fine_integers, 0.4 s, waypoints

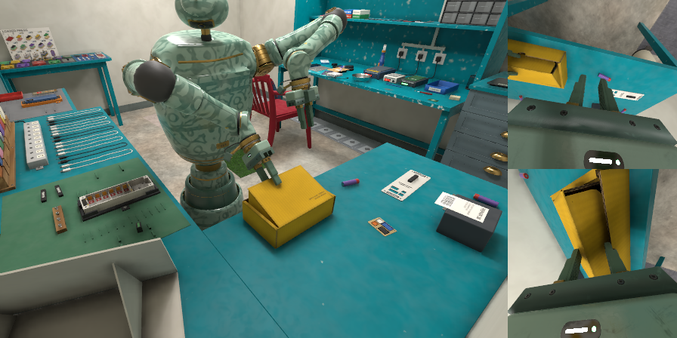R 525 -43 99, 72 7 -69, -69 2 -72, 44. L 426 188 197, 35 0 -94, 0 100 0, 24. Base. Camera 1046 -491 578, -69 50 -53, 59 81 -1
52513,-4321,9938,-17324,17128,-6741,4391,42624,18820,19684,62,27814,-17,2413,0,0,0

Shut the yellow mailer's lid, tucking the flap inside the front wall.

51695,-4303,9887,-19515,19574,-2990,4366,42652,18798,19676,58,27814,-13,2413,1,2,1
